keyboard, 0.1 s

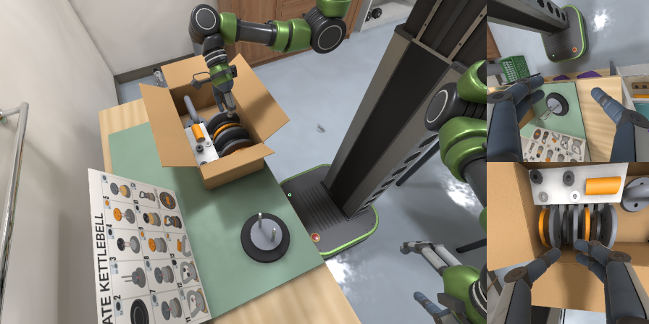R -78 522 545, 4 99 -10, -46 10 88, 20, tips 0 -19 145, 12 18 146, -12 18 147. L 308 512 71, -3 90 43, 6 43 -90, 70, tips 0 44 145, 12 -43 147, -12 -43 147. Base. Camera 776, -4 83 55, 100 5 0

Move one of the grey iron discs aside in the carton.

R> a7 f13 w18 e1
